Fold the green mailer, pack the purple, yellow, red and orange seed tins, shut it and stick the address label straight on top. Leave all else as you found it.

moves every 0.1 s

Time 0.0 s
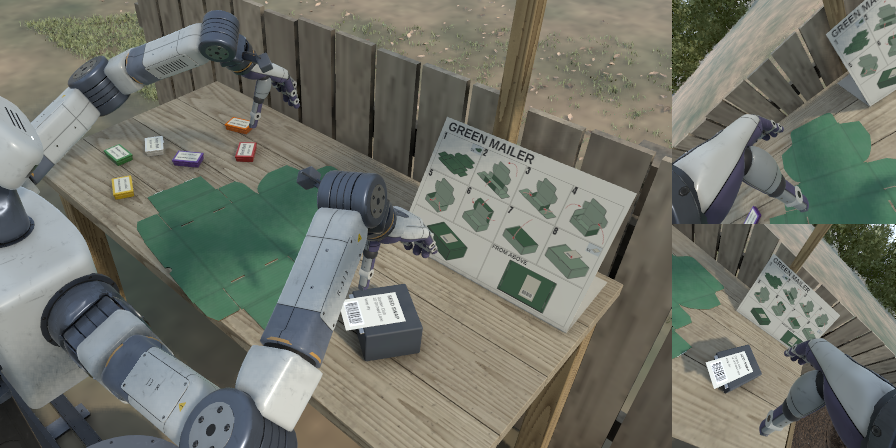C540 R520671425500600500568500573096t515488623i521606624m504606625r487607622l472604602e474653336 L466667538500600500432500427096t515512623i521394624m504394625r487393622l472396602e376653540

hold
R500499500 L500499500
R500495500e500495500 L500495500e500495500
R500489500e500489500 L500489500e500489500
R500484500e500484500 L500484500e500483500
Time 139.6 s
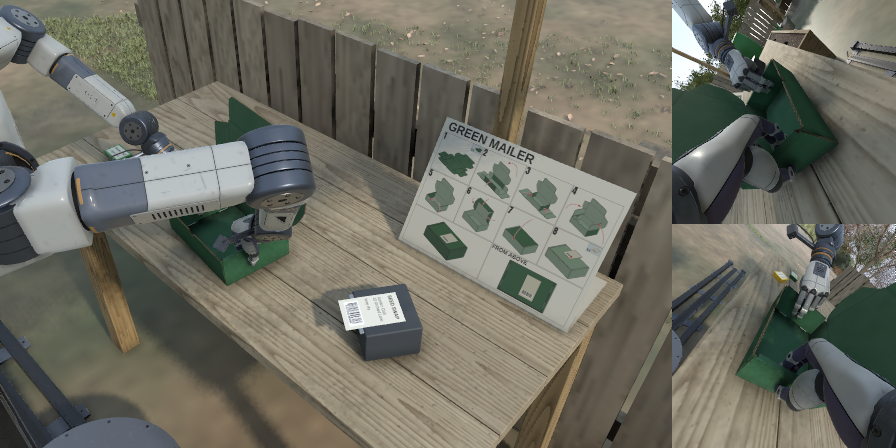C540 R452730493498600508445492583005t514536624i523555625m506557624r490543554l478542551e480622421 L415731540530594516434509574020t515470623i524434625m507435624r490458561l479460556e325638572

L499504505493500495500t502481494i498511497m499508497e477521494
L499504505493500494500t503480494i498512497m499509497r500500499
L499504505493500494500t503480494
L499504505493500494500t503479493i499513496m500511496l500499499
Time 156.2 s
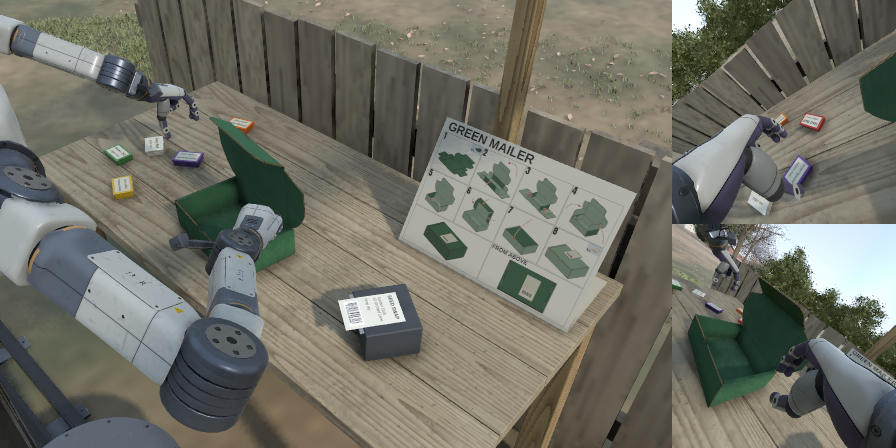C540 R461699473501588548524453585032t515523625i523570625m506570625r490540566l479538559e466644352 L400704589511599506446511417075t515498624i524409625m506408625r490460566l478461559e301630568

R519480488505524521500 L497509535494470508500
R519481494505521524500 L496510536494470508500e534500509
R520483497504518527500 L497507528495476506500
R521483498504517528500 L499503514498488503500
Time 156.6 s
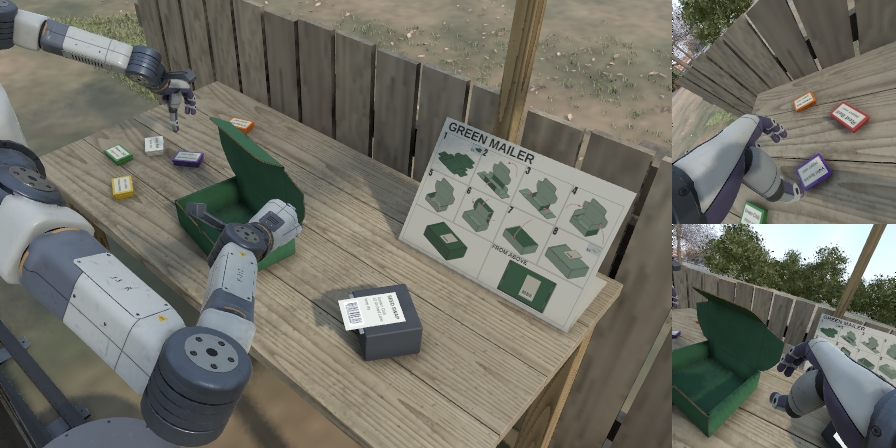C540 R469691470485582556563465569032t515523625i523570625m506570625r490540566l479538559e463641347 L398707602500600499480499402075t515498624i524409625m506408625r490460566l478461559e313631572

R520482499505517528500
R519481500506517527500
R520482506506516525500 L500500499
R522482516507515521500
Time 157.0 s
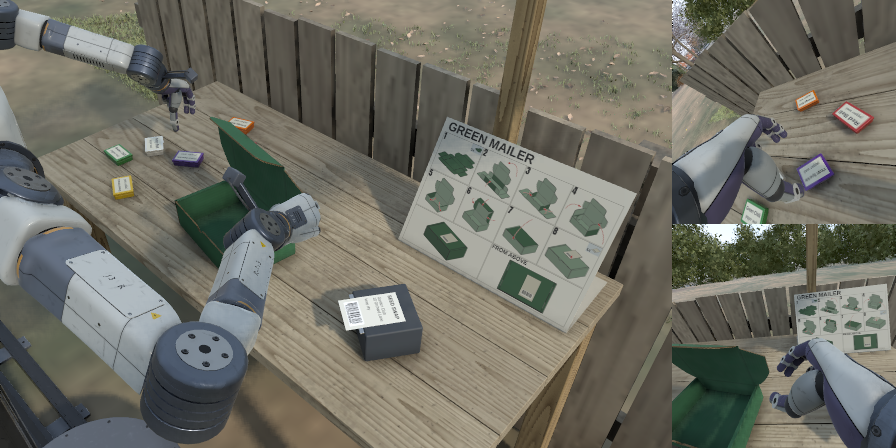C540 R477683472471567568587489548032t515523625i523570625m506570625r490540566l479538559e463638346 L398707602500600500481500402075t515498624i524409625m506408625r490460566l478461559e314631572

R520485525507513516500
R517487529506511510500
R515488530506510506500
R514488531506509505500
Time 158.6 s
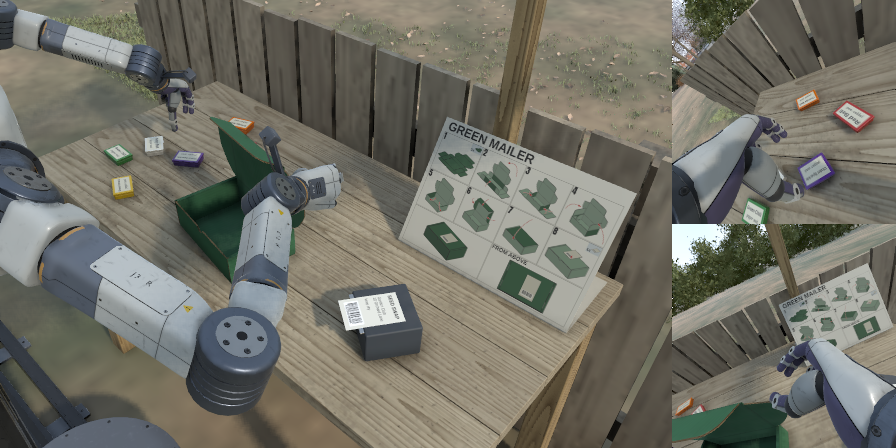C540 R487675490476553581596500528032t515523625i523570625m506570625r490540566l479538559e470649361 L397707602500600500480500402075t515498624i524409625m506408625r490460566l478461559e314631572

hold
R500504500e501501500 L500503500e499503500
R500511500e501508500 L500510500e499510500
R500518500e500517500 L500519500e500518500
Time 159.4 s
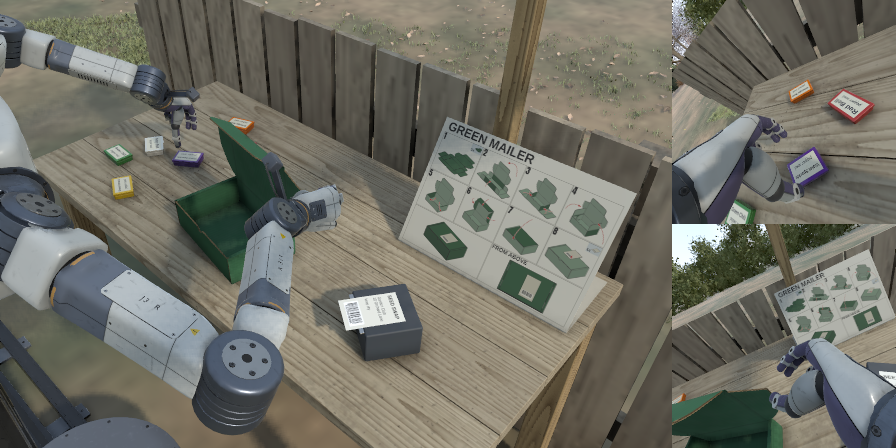C540 R487688490476553581596500528032t515523625i523570625m506570625r490540566l479538559e470659361 L397720602500600500480500402075t515498624i524409625m506408625r490460566l478461559e314641572

R500518500e500520500 L500518500e499520500
R500513500e501516500 L500513500e498517500
hold
hold
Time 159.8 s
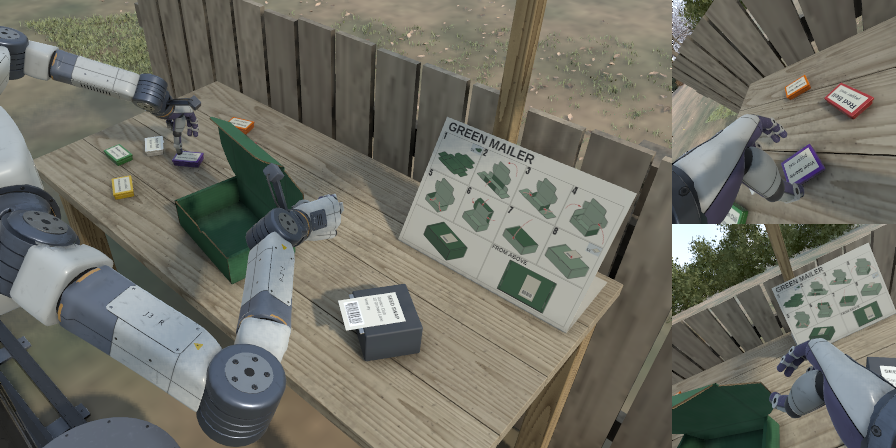C540 R487692490476553581596500528032t515523625i523570625m506570625r490540566l479538559e470666361 L397724602500600500480500402075t515498624i524409625m506408625r490460566l478461559e313648572

hold
hold
hold
L500513498
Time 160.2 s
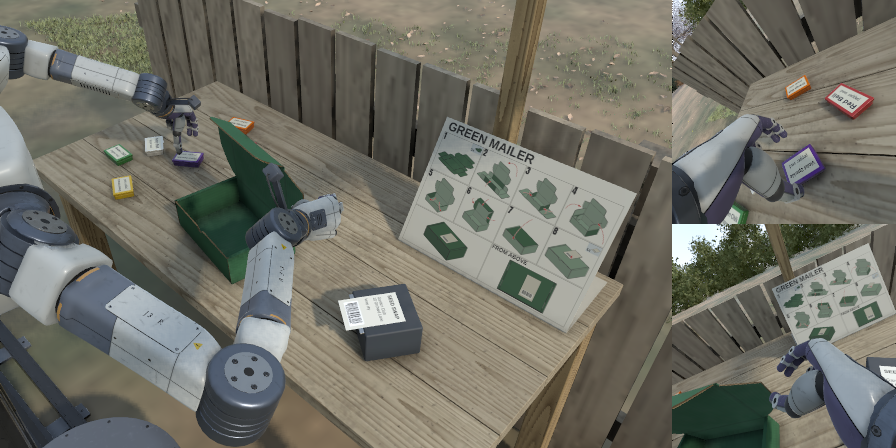C540 R487692490476553581596500528032t515523625i523570625m506570625r490540566l479538559e470665361 L397724602500600500480500402075t515498624i524409625m506408625r490460566l478461559e314648572

L499525495
L499529496
L500526498
L500516500
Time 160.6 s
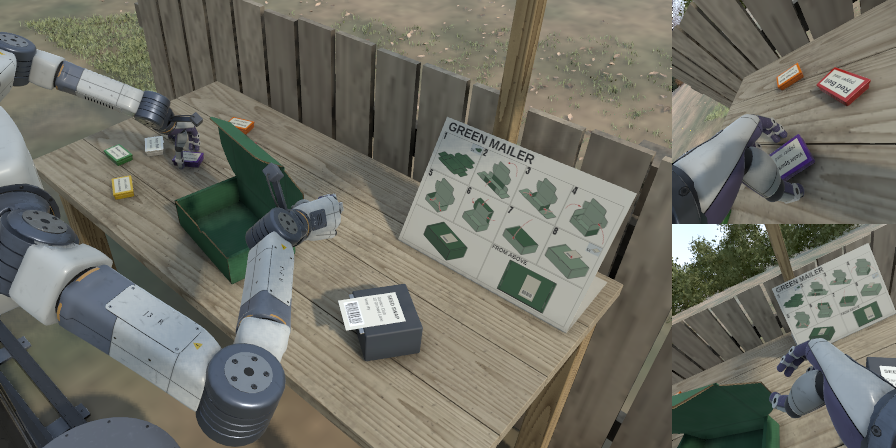C540 R487692490476553581596500528032t515523625i523570625m506570625r490540566l479538559e470665361 L397736600500600500480500402075t515498624i524409625m506408625r490460566l478461559e316652572

L500506500
hold
hold
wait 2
L500499500
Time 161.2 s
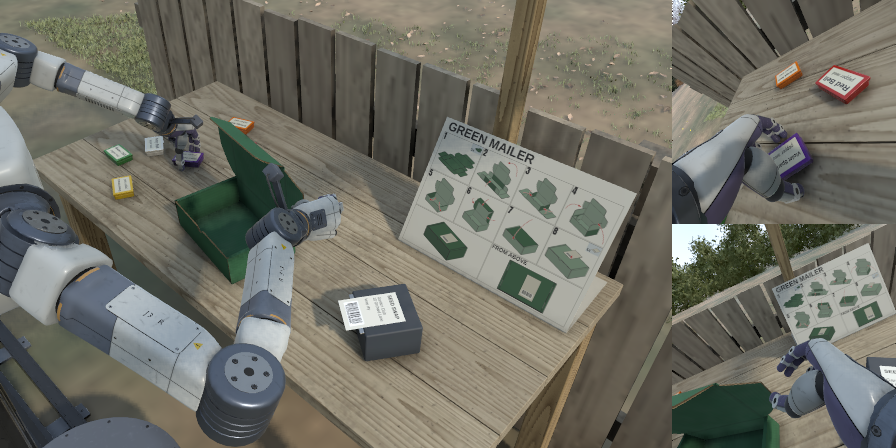C540 R487692490476553581596500528032t515523625i523570625m506570625r490540566l479538559e470665361 L397737600500600500480500402075t515498624i524409625m506408625r490460566l478461559e316653572

hold
hold
hold
Lt500487500i500513500m500512500
hold
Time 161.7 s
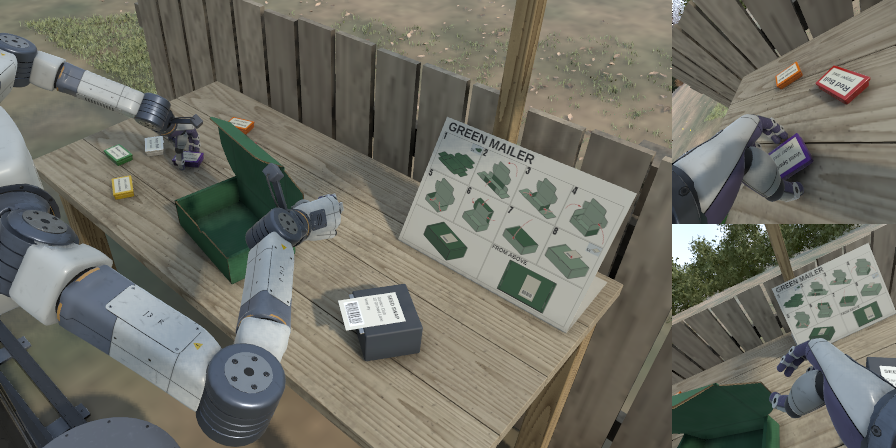C540 R487692490476553581596500528032t515523625i523570625m506570625r490540566l479538559e470665361 L397737600500600500480500402063t515492624i524415625m506413626r490460566l478461559e316653572

Lt500488500i500513500m500512500
Lt500490500i500506500m500511500
Li500505500m500505500
Lt500503500i500499500
Lt501496499i500503500m500502499
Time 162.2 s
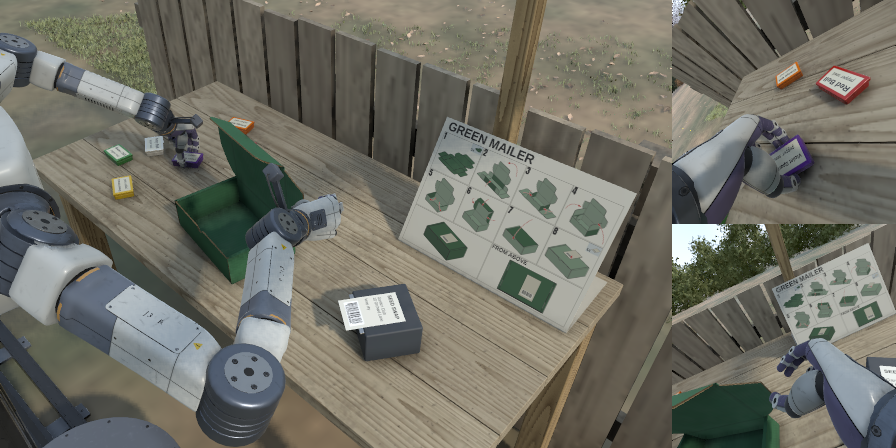C540 R487692490476553581596500528032t515523625i523570625m506570625r490540566l479538559e470665361 L397736600500600500480500402048t515486625i524422625m506423626r490460566l478461559e316653572

Lt501489498i499506499m500506498r500500497l501500498
Lt501482497i499509499m500507498
Lm500507498r500500497l501500497
Lt501482497i500510499m500509498r500500497
Ll501500498
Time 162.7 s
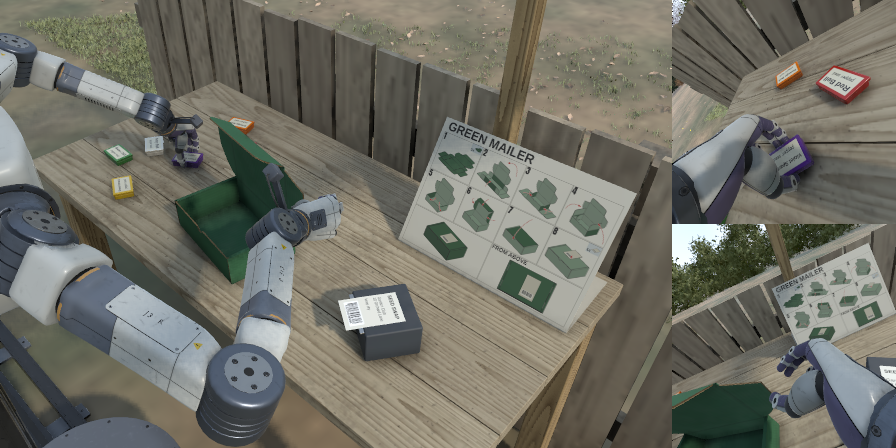C540 R487692490476553581596500528032t515523625i523570625m506570625r490540566l479538559e470665361 L397737600500600500480500402045t515484624i523424625m506424625r490460563l479461557e316653572

Lr500500497l500500498
Lr500500497l500500498
hold
L501489500500502500500r500499497l500499498
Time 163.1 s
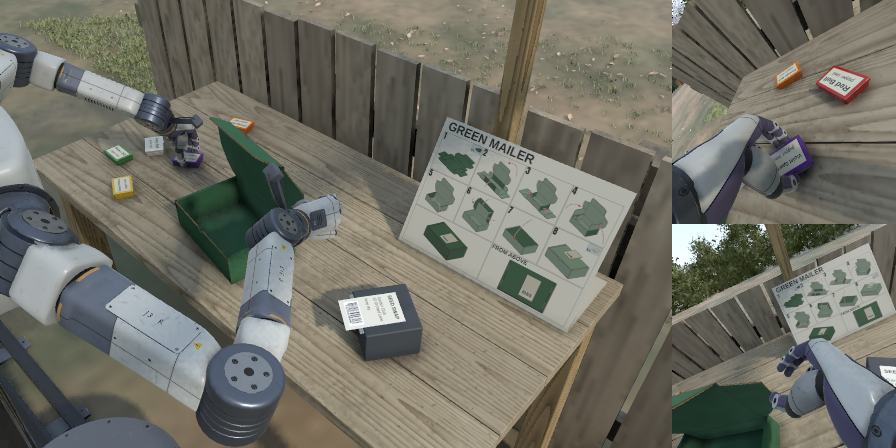C540 R487692490476553581596500528032t515523625i523570625m506570625r490540566l479538559e470665361 L397737600500600500480500402045t515484624i524424625m506424625r490460559l479460554e316653572

L501469500500505500500
L500455499500507500500e484481499
L500450496500508500500r500499499l500499499
L501454487500509500500
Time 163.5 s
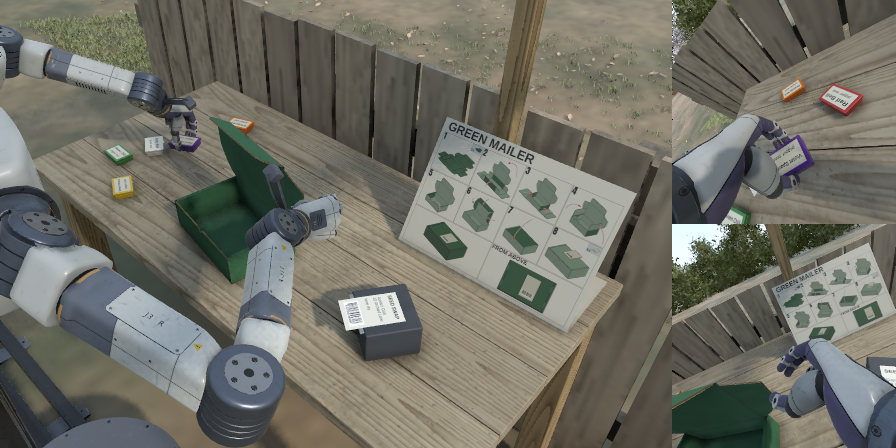C540 R486692490476553581596500528032t515523625i523570625m506570625r490540566l479538559e470666361 L397720600500600500472500404045t515484624i524424626m506424625r490459557l478459552e310647571

L504464473500510500500
L506477460499511500500r499499499l500499499
L508489451499510500500
R500500500 L509497448500509500500
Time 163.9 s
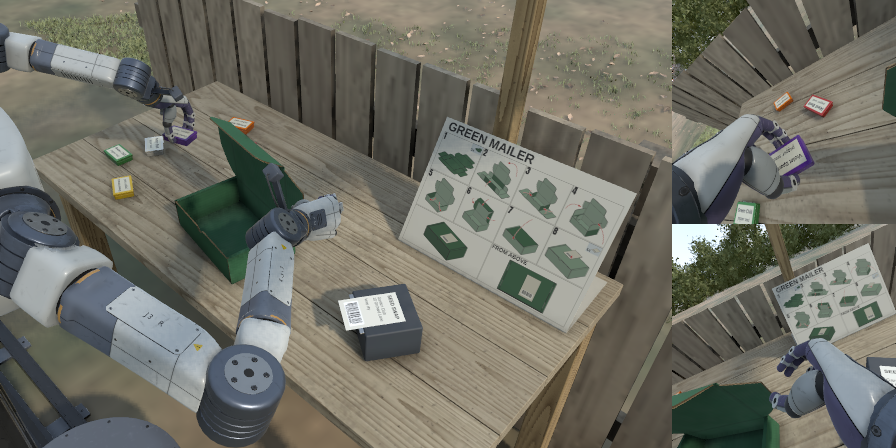C540 R487692490476553581596500528032t515523625i523570625m506570625r490540566l479538559e470666361 L399709584500600500458500409045t515484624i524424626m506424625r490458556l478458551e307644570

L512500447500509500500e514498504
L514501448500509500500
L515500449500508500500
L516501448499508500500
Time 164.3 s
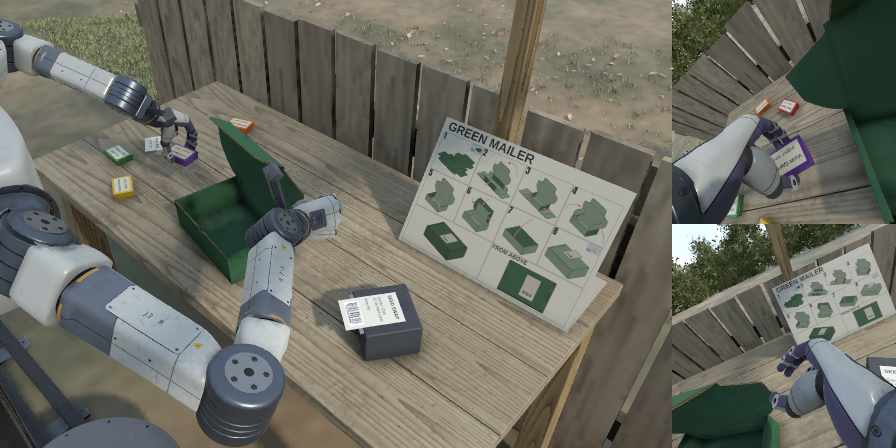C540 R486692490476553581596500528032t515523625i523570625m506570625r490540566l479538559e470666361 L405709562500600501446501416045t515484624i524424626m506424625r489458556l478458551e315645572

L518500449499509500500
L522500451499509501500e544502503
L527501454500509500500e550500501
L533501458500509500500
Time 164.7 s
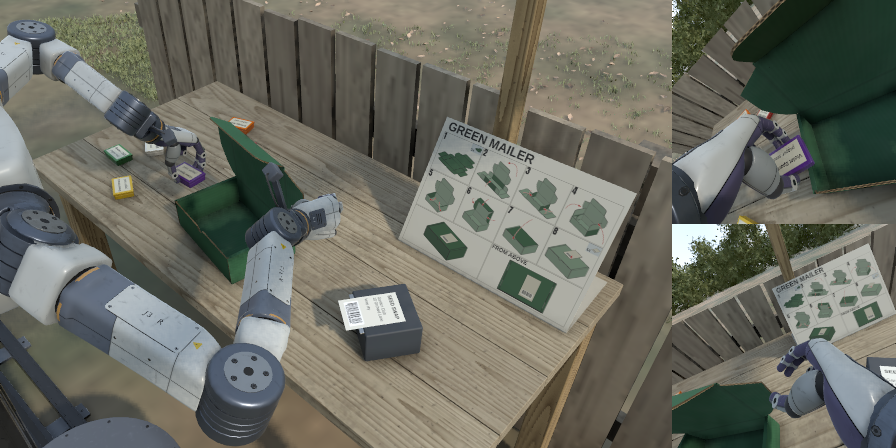C540 R486692490476553581596500528032t515523625i523570625m506570625r490540566l479538559e470666361 L414709541500600500436500423045t515484624i524424626m506424625r489458556l478458551e333646573

L537501463500509500500
L541501466499509500500
L543502467499508500500e551503487
L542503468500508500500e549502484
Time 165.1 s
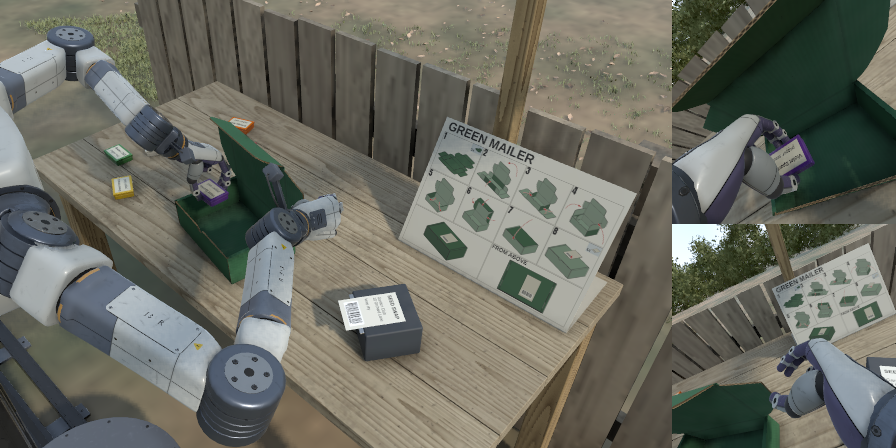C540 R486692490476553581596500528032t515523625i523570625m506570625r490540566l479538559e470666361 L430710526500600499427499432045t515484624i524424626m506424625r489458556l478458551e355648569

L542505469500508500500e545504482
L533515475500507500500e535509483
L521529485500504499500
L509541493500502499500
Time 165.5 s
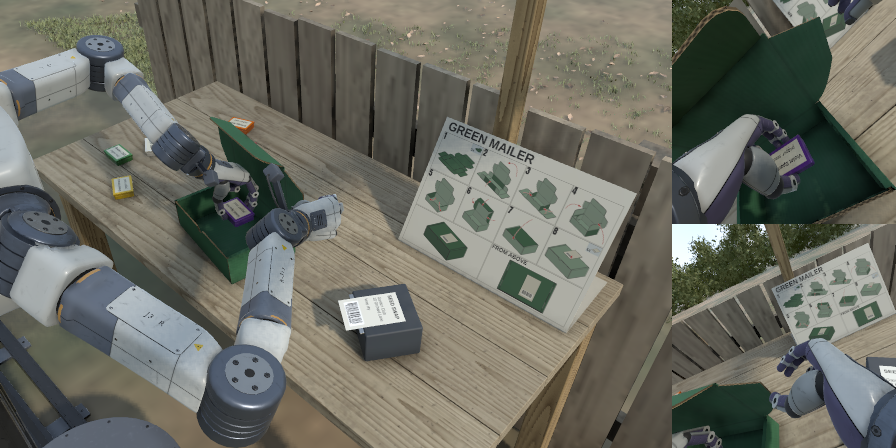C540 R487692489476553581596500528032t515523625i523570625m506570625r490540566l479538559e470666361 L444717515499600500420500439045t515484624i524424626m506424625r489458556l478458551e371652562

L502545499
L499540500e501520495
L499530500
L500519500
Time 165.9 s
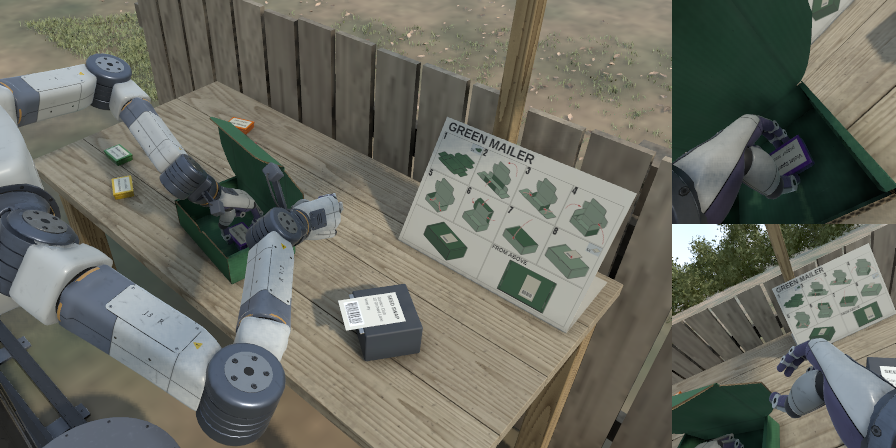C540 R487692490476553581596500528032t515523625i523570625m506570625r490540566l479538559e470665361 L445733514500600500420500440045t515484624i524424626m506424625r489458556l478458551e372661559

L500509500t503482497i498509498r500499500
hold
hold
hold
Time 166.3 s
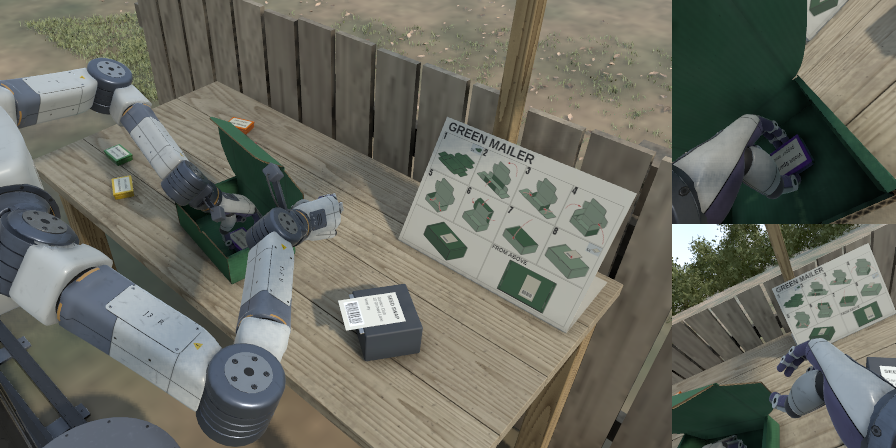C540 R487692490476553581596500528032t515523625i523570625m506570625r490540566l479538559e470666361 L445736514500600500420500440045t516484624i523424625m506425625r490457556l478458551e372663559

Lt500491499i500505499m500504499
Lt499500500i501500500m500499500
Lt500502500i500498500m500498500
Lt500504500i500496500m500496500
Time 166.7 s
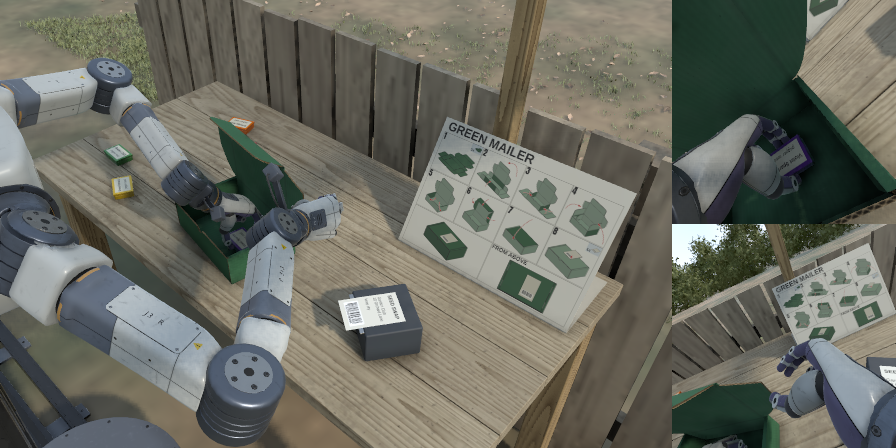C540 R487692490476553581596500528032t515523625i523570625m506570625r490540566l479538559e470666361 L445736514500600500420500440047t516486624i524423625m506424625r490457556l478458551e371662559

Lt500507500i499492500m500491500r500501502l500501501
Li500493500m500493500r500500504l501502504
Lt499503500r500501505l500501503
Lr500501503l501502505
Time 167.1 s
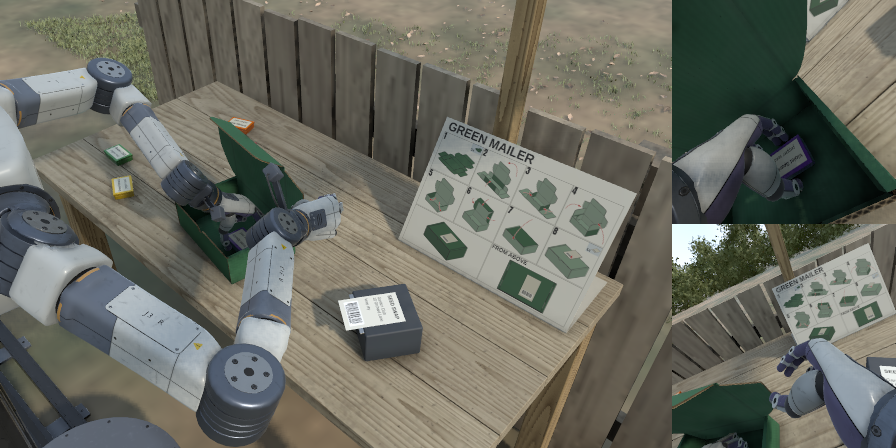C540 R487692490476553581596500528032t515523625i523570625m506570625r490540566l479538559e470666361 L445735514500600500420500440062t516492624i523415625m506415625r490458560l478459554e371662559

Lr500503504l500500503
Lr500502504l500500503
Lr500501504l500500502
hold
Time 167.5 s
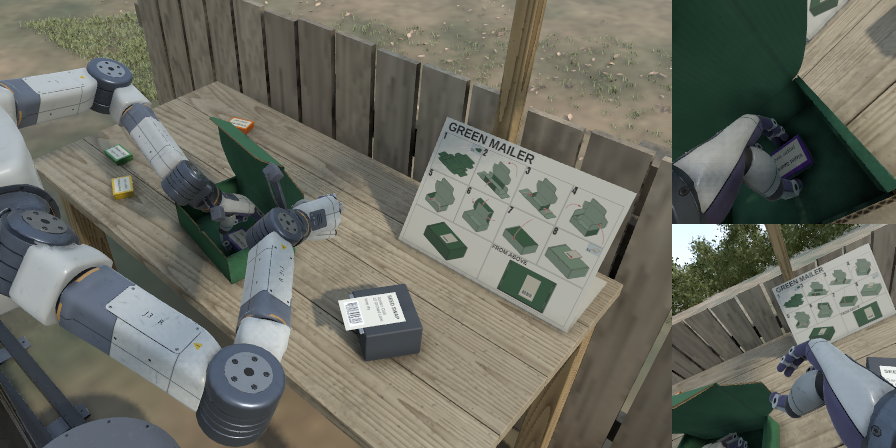C540 R487692490476553581596500528032t515523625i523570625m506570625r490540566l479538559e470666361 L445735514500600500420500440062t515492624i523415625m506415625r490460564l478460557e371662559

hold
L500479500500501500500t500506500i500493500m500493500r500500501l501500501
L499458501500503500500
L496449504500503500500e492469511
